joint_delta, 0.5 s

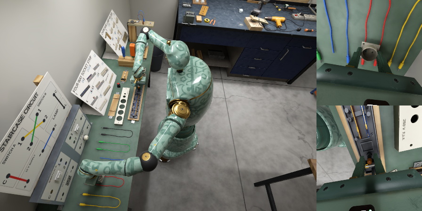R joints 121 33 -123 127 -112 75 -21, 396 -136 41, 0 -1 -100, 100 1 0, 24. L joints 114 68 -115 66 128 -93 19, 521 570 59, 0 0 -100, 8 100 0, 41. Torso joints 231. Base. Camera 219 722 1085, 0 -56 -83, -99 -8 6

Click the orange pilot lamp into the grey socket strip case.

R528508517507531521479500 L500500500499500500500490 B500500500
